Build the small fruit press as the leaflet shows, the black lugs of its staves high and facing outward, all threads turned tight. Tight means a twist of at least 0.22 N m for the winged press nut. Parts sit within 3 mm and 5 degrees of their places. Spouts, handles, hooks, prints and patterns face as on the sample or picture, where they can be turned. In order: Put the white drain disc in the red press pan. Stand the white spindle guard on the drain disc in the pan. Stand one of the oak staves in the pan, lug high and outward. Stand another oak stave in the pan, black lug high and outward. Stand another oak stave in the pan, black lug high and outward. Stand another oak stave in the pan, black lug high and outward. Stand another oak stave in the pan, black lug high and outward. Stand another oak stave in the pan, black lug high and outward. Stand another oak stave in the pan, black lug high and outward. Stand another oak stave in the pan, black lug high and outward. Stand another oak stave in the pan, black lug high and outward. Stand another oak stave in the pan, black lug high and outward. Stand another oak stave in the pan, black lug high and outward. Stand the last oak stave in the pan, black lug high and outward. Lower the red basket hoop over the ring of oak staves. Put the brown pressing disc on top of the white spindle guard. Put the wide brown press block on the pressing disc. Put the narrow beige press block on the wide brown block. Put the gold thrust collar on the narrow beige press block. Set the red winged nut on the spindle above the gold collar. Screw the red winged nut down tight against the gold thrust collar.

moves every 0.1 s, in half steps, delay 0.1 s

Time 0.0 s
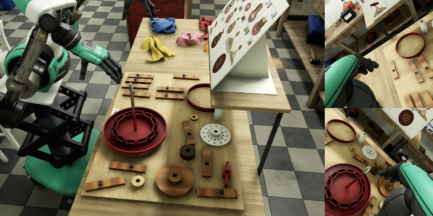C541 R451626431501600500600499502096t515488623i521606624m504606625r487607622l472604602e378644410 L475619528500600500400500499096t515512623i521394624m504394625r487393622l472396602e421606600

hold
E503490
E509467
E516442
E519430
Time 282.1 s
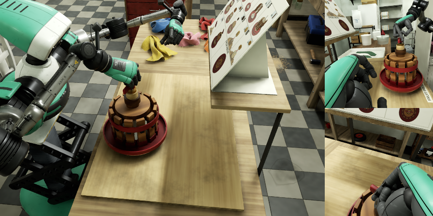C541 R475638446506587549599499490000t521543581i518544623m506544574r490540567l478539560e404629357 L501648519450571451473542587025t516481606i516425607m506457574r490460566l479461559e445653574

R514502424i499503501
R479502422i499504501
R449500441i499505501
R428498470
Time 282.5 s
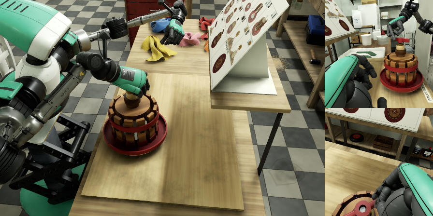C541 R480639432507587549599498489000t521544580i517546624m506544574r490540567l478539560e399634353 L502648519450571451473542587025t516481606i516425607m506457574r490460566l479461559e444653574

R422498507i499505502
R432500538i499505502
R457500563i499503501e509478507
R489500578e534462518
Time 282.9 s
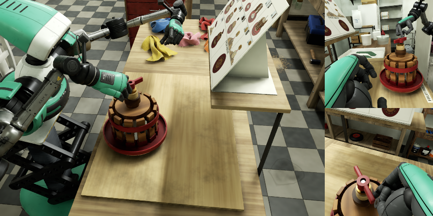C541 R466639431508587549599497489000t521544580i517552626m506544574r490540567l478539560e391638349 L501648519450571451473542587025t516481606i516425607m506457574r490460566l479461559e444653574

R522500574i500499500
R553502559i500498499
R571500526
R578502491i500499500
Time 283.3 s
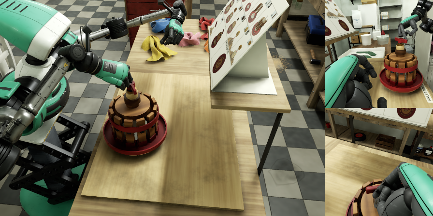C541 R468639445507587549599498489000t521544580i517549625m506544574r490540567l478539560e400630355 L501648519450571451473542587025t516481606i516425607m506457574r490460566l479461559e444653574

R564502459
R541504433e482520484
R508502423e459522474
R474500424i499502501
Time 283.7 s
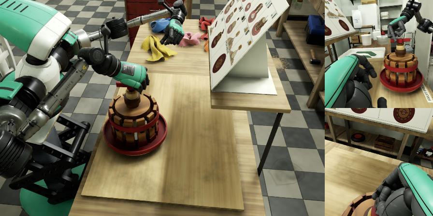C541 R481639439506587549599499490000t521544580i517547624m506544574r490540567l478539560e404632356 L501648519450571451473542587025t516481606i516425607m506457574r490460566l479461559e444653574

R444500448
R425498476
R425498512
R436498543
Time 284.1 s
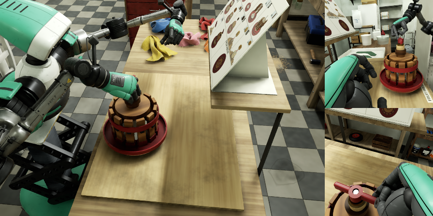C541 R472640428507587549599498489000t521544580i517549625m506544574r490540567l478539560e392638350 L501648519450571451473542587025t516481606i516425607m506457574r490460566l479461559e444653574

R457500549
R479500528
R495500509
hold
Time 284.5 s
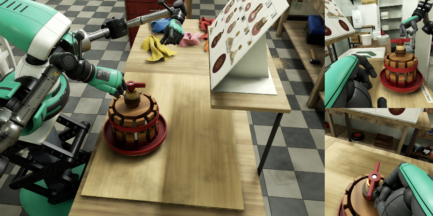C541 R463640435507587549599498489000t521544580i517548625m506544574r490540567l478539560e391637350 L501648519450571451473542587025t516481606i516425607m506457574r490460566l479461559e444653574

hold
R510500533
R523500562i500501500e547460527
R547500563e558460532
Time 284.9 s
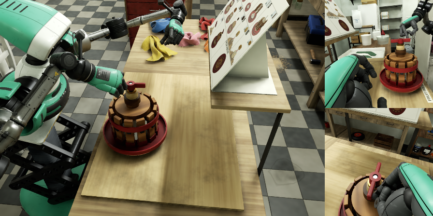C541 R463640437507587549599498489000t521544580i517547624m506544574r490540567l478539560e393636351 L501648518450571451473541587025t516481606i516425607m506457574r490460566l479461559e445653574

R567500541
R575502504i500502501
R571502470
R547502438
